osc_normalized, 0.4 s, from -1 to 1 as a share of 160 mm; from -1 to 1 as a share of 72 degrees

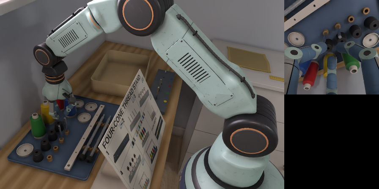R 571 -84 151, 0 -1 -100, 85 52 0, 20, tips 0 -18 147, 15 9 147, -16 9 147. Base. Camera 185 462 751, 13 -78 -61, -96 -24 10

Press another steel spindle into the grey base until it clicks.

[0.013, 0.103, -0.122, 0.004, 0.001, 0.020, 0.71, 0.000, 0.000, 0.000, 0.000, 0.000, 0.000, 0.000, 0.000, 0.000, 0.000, 0.000, 0.000]
